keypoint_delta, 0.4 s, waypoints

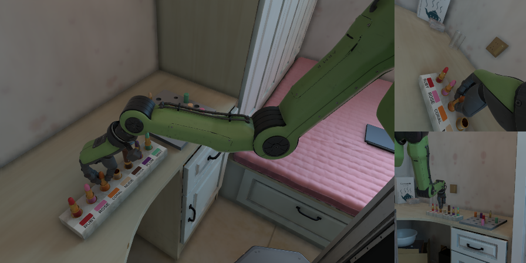R -208 527 394, -1 100 0, -100 -1 -5, 6, tips 15 36 124, 24 56 125, 6 57 124, -10 44 56. Camera 601, 4 67 74, 100 -6 0

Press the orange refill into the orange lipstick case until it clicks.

R500484500512499501493500500t500494500i500506500m500505500r500500500
